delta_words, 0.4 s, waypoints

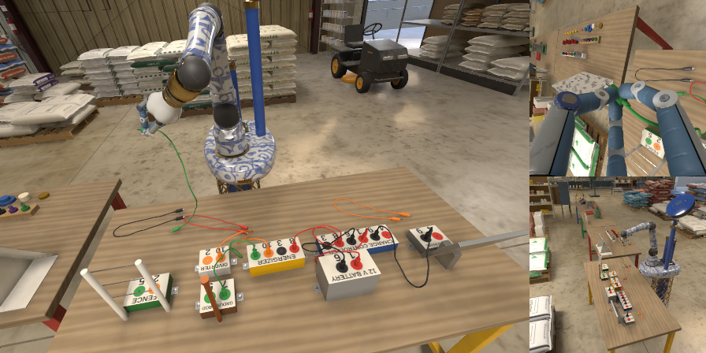R -358 279 642, -75 61 25, 58 79 -19, 7, tips 0 -9 144, 12 3 145, -12 4 145. Base. Camera 714, -3 60 80, 100 6 0

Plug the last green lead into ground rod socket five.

R up 73 cw 2 tipleft 1 close 6t500501499i490498495m510497495
